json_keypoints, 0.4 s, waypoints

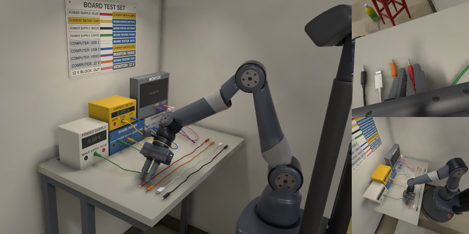R 473 262 24, 1 67 -74, 100 0 1, 17. Base. Camera -85 1008 569, 49 -81 -32, -85 -53 6
{"arm": {"points": [472.3, 181.5, 113.2, 454.6, 262.0, 24.1, 491.3, 261.9, 24.3]}, "base": [0.0, 0.0, 0.000]}

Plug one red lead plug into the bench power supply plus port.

{"arm": {"points": [472.3, 181.5, 104.1, 454.8, 262.0, 14.9, 491.5, 261.9, 15.2]}}
